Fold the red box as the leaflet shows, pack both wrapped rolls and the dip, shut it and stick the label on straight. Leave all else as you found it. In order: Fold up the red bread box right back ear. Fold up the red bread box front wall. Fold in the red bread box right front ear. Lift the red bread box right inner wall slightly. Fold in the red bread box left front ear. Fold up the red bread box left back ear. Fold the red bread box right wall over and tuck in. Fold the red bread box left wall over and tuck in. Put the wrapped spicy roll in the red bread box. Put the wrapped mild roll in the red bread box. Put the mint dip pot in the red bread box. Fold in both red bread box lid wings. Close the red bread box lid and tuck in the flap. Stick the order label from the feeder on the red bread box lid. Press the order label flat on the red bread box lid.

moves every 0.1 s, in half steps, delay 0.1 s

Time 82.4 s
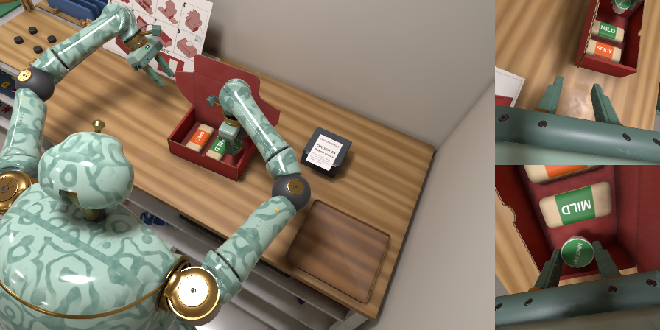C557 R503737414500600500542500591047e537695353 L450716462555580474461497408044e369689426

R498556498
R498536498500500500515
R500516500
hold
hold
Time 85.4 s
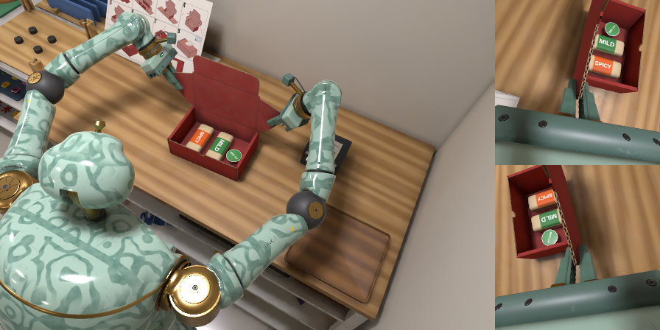C557 R529716425447579530549500587008e546700344 L462717456557579478464499407006e374692427

R480496474500576500500e548530421 L493496468502422500500
R472498475500586500500 L498496463502412500500e436458481
R467496480502588500497 L504496462500412500500e471438481
R464498486502588500492 L512500464500412498500e505422483
R463500490502588500500 L516500466502410498495e542414481
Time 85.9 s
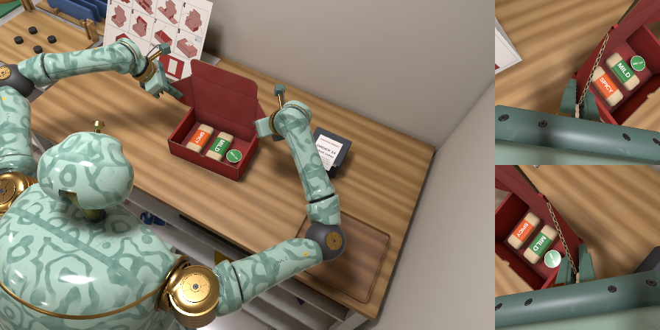C557 R523716419481579558595499533003e556704327 L462717447557579522536500407008e359684423

R461498493504588503500 L518500469502410498500
R466500498506586501500 L520498477505412495500
R467502500512578500500 L520502477510420492500
R474510496523552494500 L512508480520446487500
R482516487533526487500 L502514478531474483500
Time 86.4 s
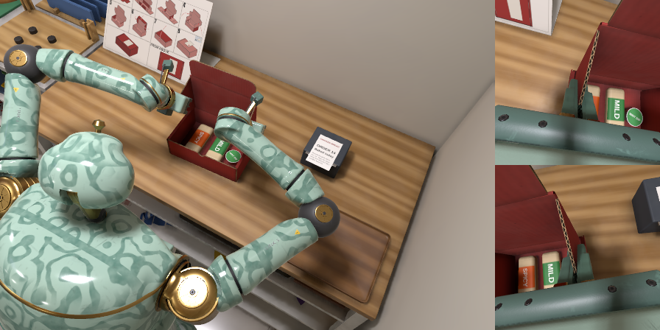C557 R514717418528575560591500458003e551691336 L466718440529574561591500458003e378662417

R487522482540506482500 L494520479540492482500
R491524480540496479500 L489522482541502485500
R497526479537488476500 L488524486542512489500e520522512
R499526482533484475500 L488524490540516493519e507546528
R500516488519488483500 L491514492525510496500e500540524
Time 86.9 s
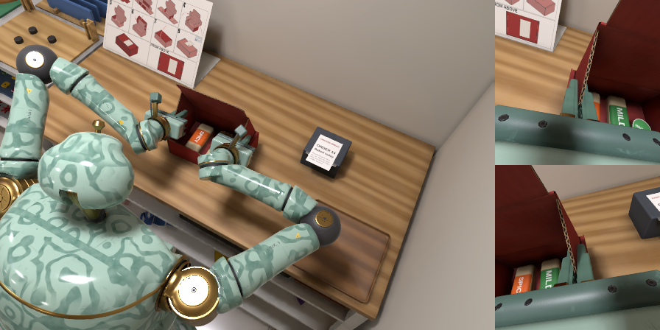C557 R512723414538543582591500458003e553699334 L464724435539543582590500457002e385661416

Le505516507
L498498500502500502500
L495500493495500505500
R500502500 L474512461460496521500
L451516431431500537500
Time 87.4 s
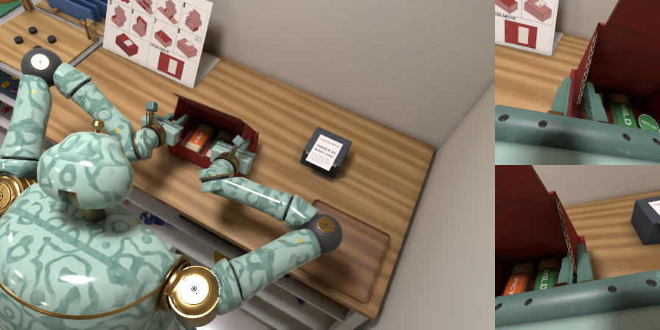C557 R512724413537536586592497462003e554703331 L462726434541542581589503454021e385666419

L424500456447524539500
L413478511476550534500
L433446545491562529500
L473416552498566526500
L508398546500566526500
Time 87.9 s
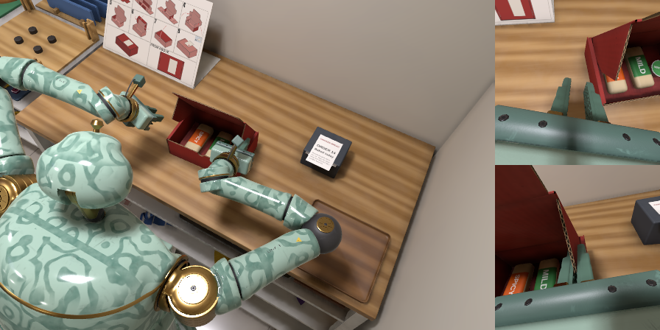C557 R512724413537536586592497462003e554703331 L445719432541576550566513426021e353668416

L529392542500566526532
L541390535500566526500
L550398527500566526500
L573424502500566526500
L595456476500566526500
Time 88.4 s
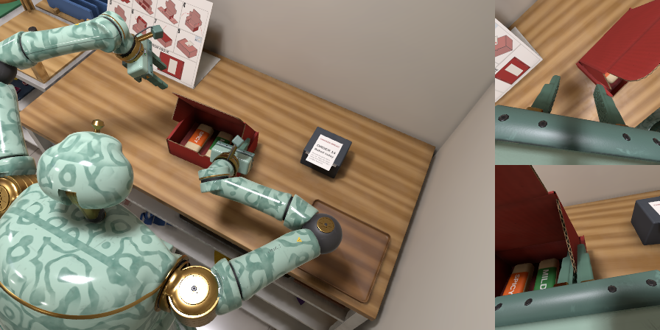C557 R512724413537536586592497462003e554703331 L455691442543587522508521403053e359664415

L607482456501566527500
L610494448502560525500
L611498446501536516500
L611498446501514506500e622508466
L608498448e612518463
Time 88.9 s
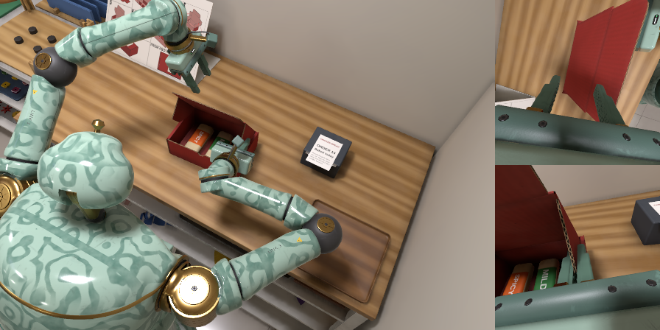C557 R512724413537536586592497462003e554703331 L484687430531595503458517411053e397660413

L600500452e607524458
L564500468e568518469
Le522512492
hold
hold
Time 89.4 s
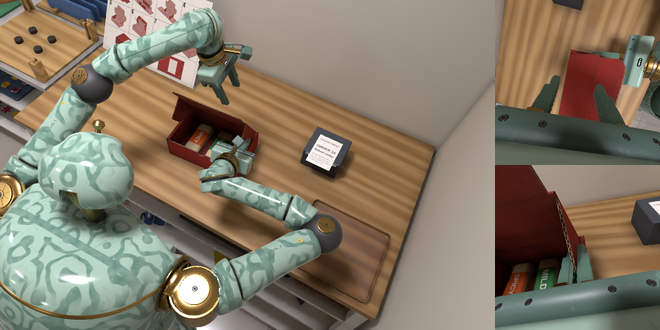C557 R512724413537536586592497462003e554703331 L500687422531595503458517411053e418664405

hold
hold
L500498500
L502498500
hold
hold
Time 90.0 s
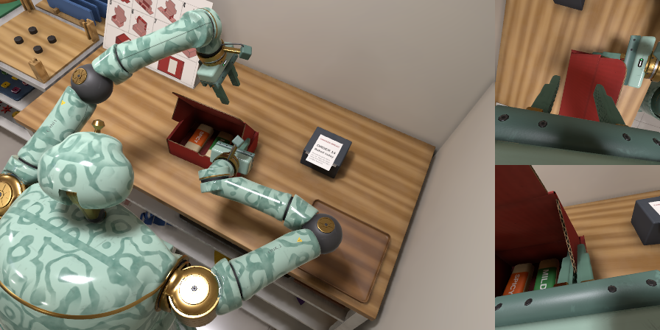C557 R512724413537536586592497462003e554703331 L501687422531595504458517411053e418664405

hold
L490506486
L482514475
L481520470
L485524471
L486534473496500501500
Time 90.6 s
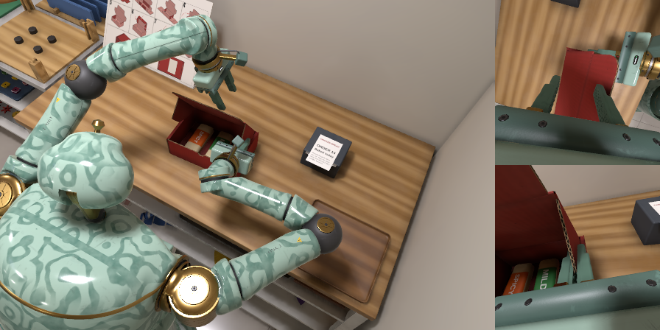C557 R512724413537536586592497462003e554703331 L498690418532595504458518411053e413665409

L490542478493500505500
L494550487489500506500
L497554495489500506500
L501552506489500506500
L507546515489500506500
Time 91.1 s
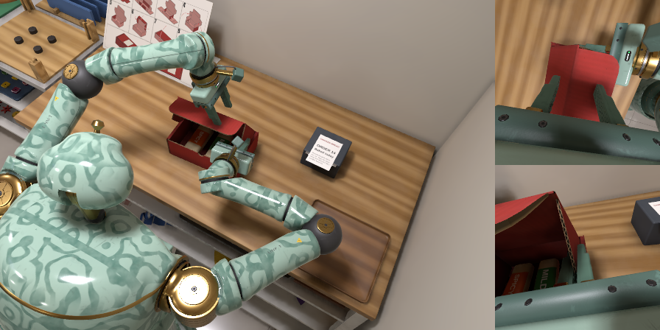C557 R512724413537536586592497462003e554703331 L496700413529596497458510410054e410670413

L510542522491500507500
L513542529497500504488
L510538526513500496500
L505530517526498490497e475502516
L504526513511498498500
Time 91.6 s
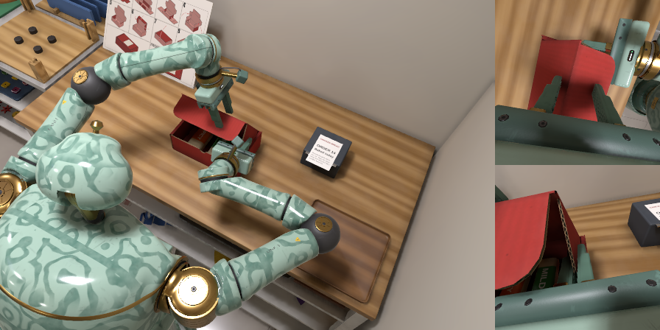C557 R513725414540534585591496459003e554704332 L496705414526596489457501410048e413674413

L502506500482500509512
L499494494471500513500
R497496495502498502519 L499494494476500510500e537516486
L499498494487500506500
R495498493495498503500 L499504496
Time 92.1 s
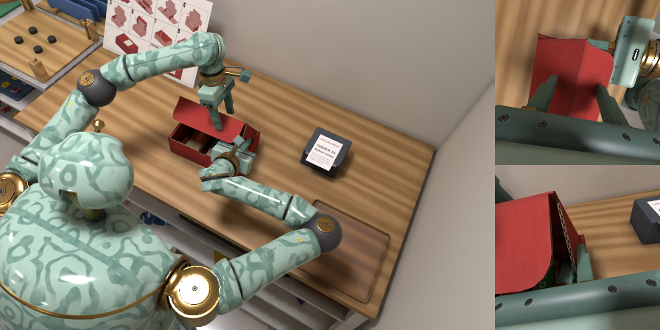C557 R512725413537537585592497461007e554703331 L497707415520596478458488410061e417675412

R484506465469500515500 L497506493504500499503e492508509
R467514431441504526500 L495508491507500497500e485510514
R481512422439492524500 L494512489511500496500
R529502438460464507500 L492516486514500492500
R570500459482442499478 L493520481515500493505
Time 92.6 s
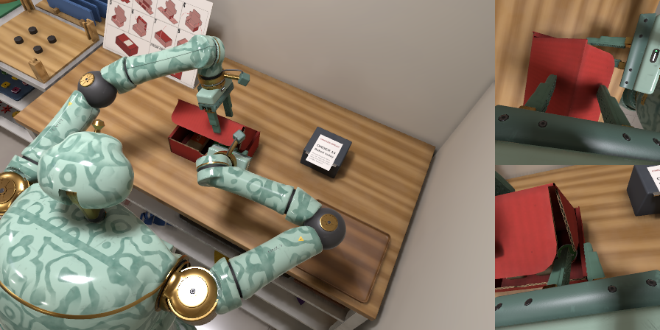C557 R508727401529566569593497464022e555694328 L495709413520596481458491410064e415678414

R580508498491432494500 L493522481515500493500
R571516533493430493500 L491522482515500493500
R556524566493426491500 L490524486517500493500
R546532589493422491500 L491528484520502491500
R536536598493424491500 L494520489514502492500
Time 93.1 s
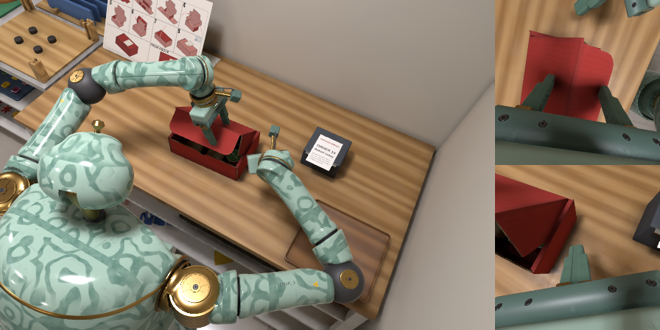C557 R526730404490574566597492523000e563704305 L493715408528596495458508410069e408680418

R530538597493426491500 L497510495505500497500
R509534589493426491500
R480532582493428491500
R449528574495436491500
R418522561497458493500
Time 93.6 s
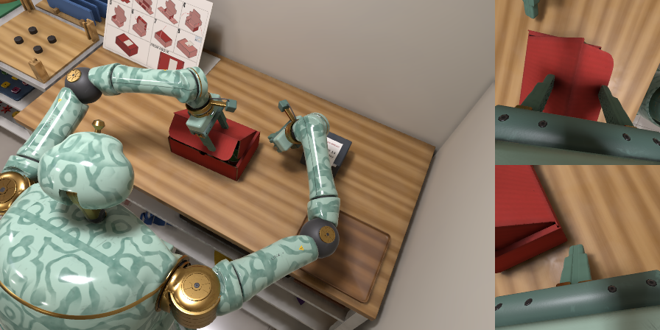C557 R531739429457580543559489580000e552709335 L493717407531595501458515411070e405681420

R411516546499480496500e447494562
R443508525
R481502507
L500500498
hold
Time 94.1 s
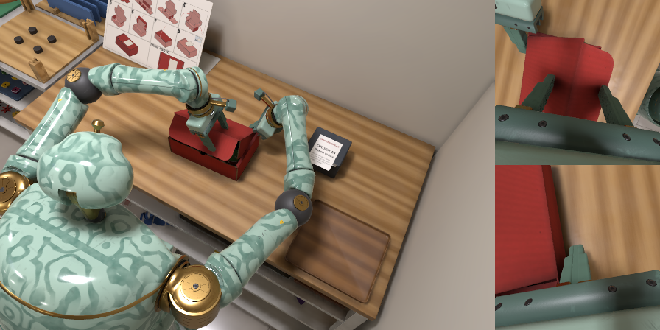C557 R516743439452581533542489590000e540708349 L493717407531595501458515411070e405681419

hold
R498498489
R497498483 L500500500502500500500
R498498486 L505502505507502497500
R499500494 L510504512511502496495
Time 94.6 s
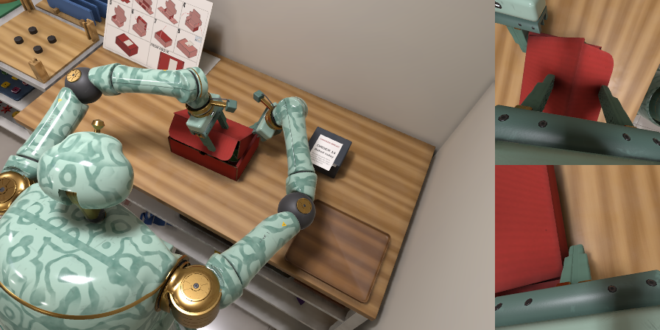C557 R516742437452581533542489590000e542709348 L493717407531595502458516411070e405681419

L513506518502500498500
R498500500500502500500 L512508522496500501490
L510510522507500497486
L509512518520500489490
L506512511524500488490
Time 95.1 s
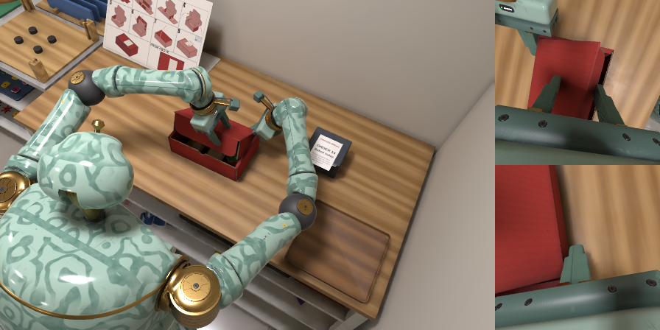C557 R516742436452581533543489590000e542709347 L495719411533594507457522412047e407683419

L501516506522498488496
L498522498520500489500
L495528493517500493503
L494528489
L493528485498500502524
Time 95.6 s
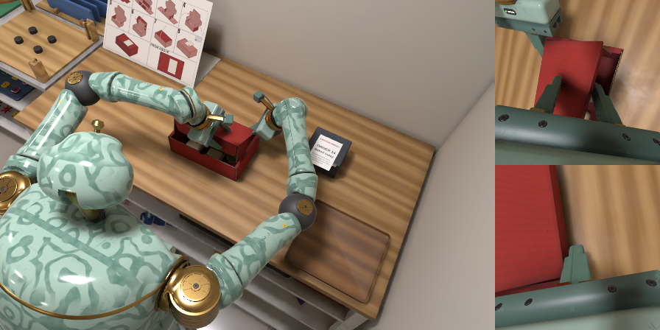C557 R516742436452581533543489590000e542709347 L495724411542588523460541418048e404685421

L488524476485500507500
L483518467473500514503
L485518469467500517500
L491518480467500517500
L496520489469500515500
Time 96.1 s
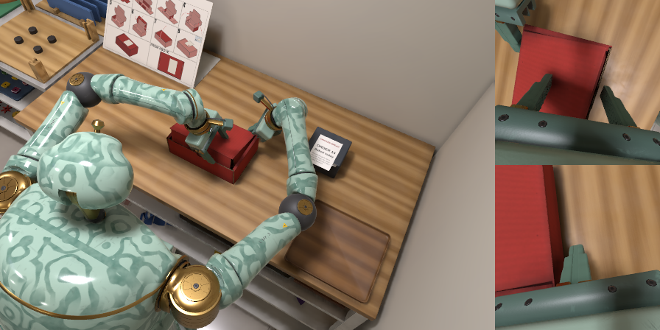C557 R516742436452581533543489590000e542709347 L492729405534594507457521412076e404687422

L497520493474500512500
L499518496480500509500
R504492499 L499514496485500507500
R533462496500500498500
R563426489503502492500 L498496500
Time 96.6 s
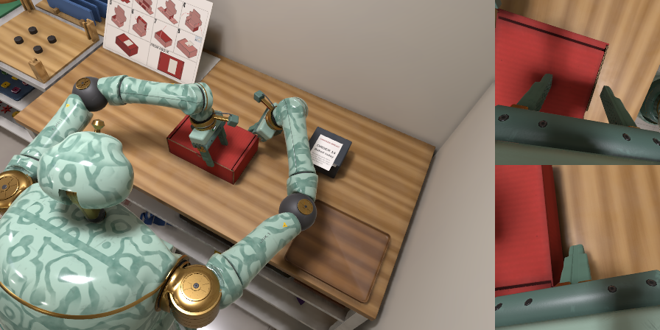C557 R517741436452581533543489590000e542709347 L492733404525596489457501410076e406690421

R572410472515510474500 L496458511
R571414455526520458500 L495420530500494500460
R569418439529524450500 L488430559500470502460
R567428428529524448532 L481464588499444506460
R567450418530524446500 L478484606501426506486
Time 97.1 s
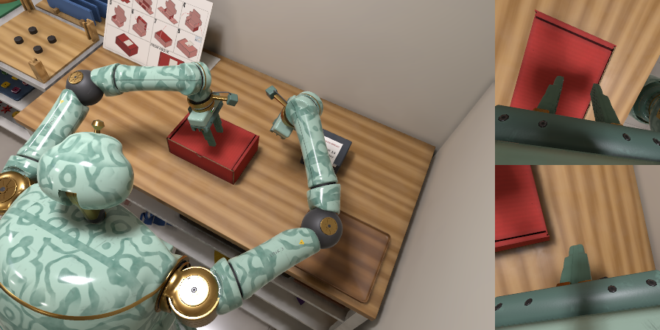C557 R536719425485584553547459578000e553698332 L490721413525597492470500404035e405683420

R567470408529522448500 L478484606501420506500
R566488400529522448500 L478484602501420506500
R564506399527524450500 L482486594501424506500
R559532405524522455500 L487492561501452504500
R551550414521516463500
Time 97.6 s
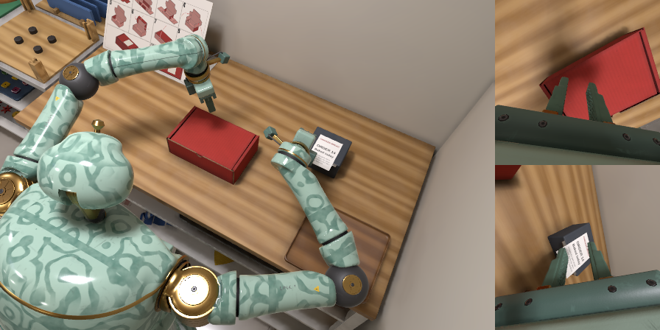C557 R554715401535561571532421552032e563699301 L485718440519598508539500408030e404677419

R530536446512508478500 L500500502502498500500
R509512481
hold
hold
hold
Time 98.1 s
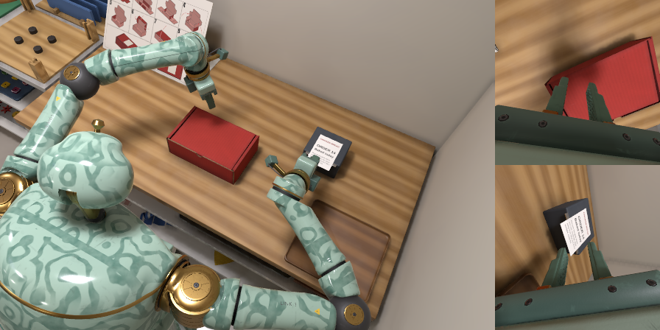C557 R559721392546550573524413544032e563704286 L484718442519598509541500409030e404676418

hold
L498500498
hold
hold
L500498498
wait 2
R507520507518502489497 L498498498
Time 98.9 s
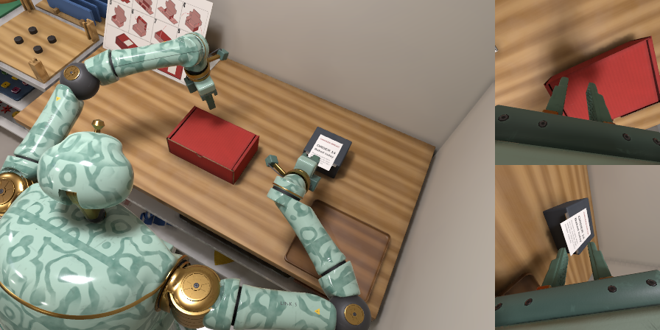C557 R559721391546550573524413544032e563704286 L485718441519598509541500409030e404676418

R515542517536502480497
R515552519543500477500
R513548520541500477500e498538502
R512532522527498484500
R514514525
